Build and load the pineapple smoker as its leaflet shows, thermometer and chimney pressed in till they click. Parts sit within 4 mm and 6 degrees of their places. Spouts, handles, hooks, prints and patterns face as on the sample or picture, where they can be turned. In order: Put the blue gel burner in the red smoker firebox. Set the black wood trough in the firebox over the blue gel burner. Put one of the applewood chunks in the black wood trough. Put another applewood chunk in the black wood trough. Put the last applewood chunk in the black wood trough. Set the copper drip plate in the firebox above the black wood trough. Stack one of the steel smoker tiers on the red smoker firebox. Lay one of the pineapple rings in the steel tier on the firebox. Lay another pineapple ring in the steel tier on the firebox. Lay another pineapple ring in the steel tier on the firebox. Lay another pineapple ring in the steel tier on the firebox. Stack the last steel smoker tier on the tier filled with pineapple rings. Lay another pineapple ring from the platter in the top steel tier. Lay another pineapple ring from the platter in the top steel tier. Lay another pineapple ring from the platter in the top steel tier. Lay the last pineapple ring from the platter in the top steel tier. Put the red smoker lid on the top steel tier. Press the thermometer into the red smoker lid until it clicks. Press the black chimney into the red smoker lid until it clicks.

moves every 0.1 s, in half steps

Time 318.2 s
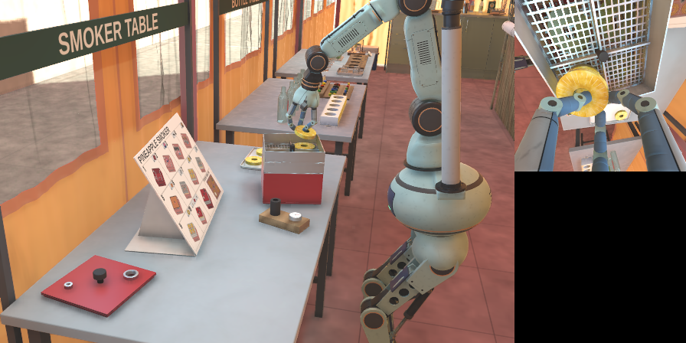C522 R536642702484597517428477565026t500478646i518510646m482511646e615530684

R508506406500506504500
R506508425499504502500
R503512439499504502500t500507497m506495498
R502510459
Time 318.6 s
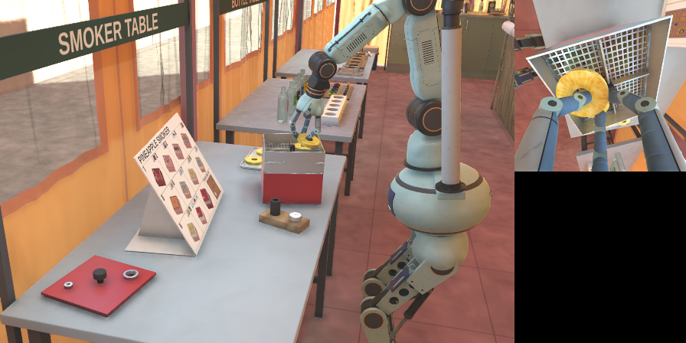C522 R537644687483597518431475567026t500478646i518510646m482510646e617530682

R502506479
R500502491
hold
R500500500
hold
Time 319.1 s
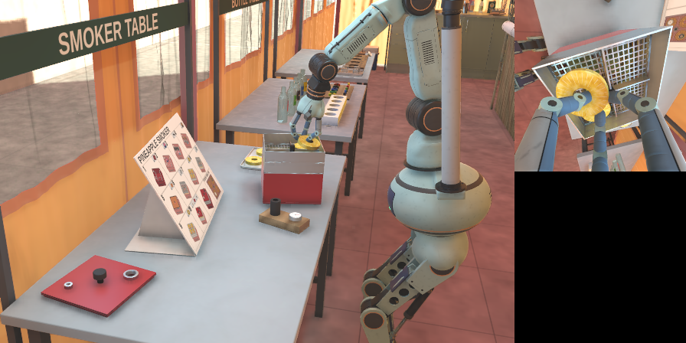C522 R537644685483597518431475568026t500478646i518510646m482510647e616530681

hold
hold
R496514498498502499500
R495530497499502497500
R496538498499502497500
